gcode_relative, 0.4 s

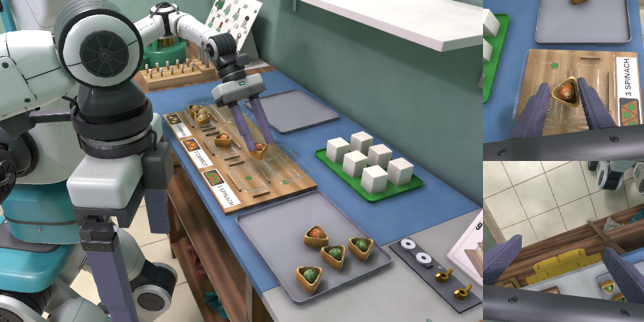R 342 -376 262, 0 0 -100, 0 100 0, 128. L 453 188 97, 40 -46 -79, -75 -66 -1, 44. Base. Camera 485 -688 616, -8 83 -55, 100 8 -1

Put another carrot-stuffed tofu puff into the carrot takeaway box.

T2 G91 G1 X-78.0 Y61.6 Z-0.6 A-0.2 B0.0 C-9.2 S43.6
